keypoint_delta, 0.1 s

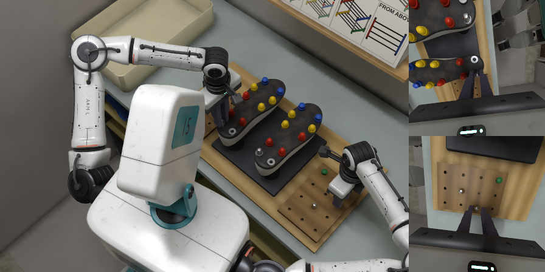R 284 1280 543, 0 100 0, 71 0 70, 25. L -47 1159 752, 0 100 0, -73 0 -69, 15. Base. Camera 1344, -7 85 52, 100 8 0

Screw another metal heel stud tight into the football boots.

R500500500 L500501500506500519494500481 B500500500
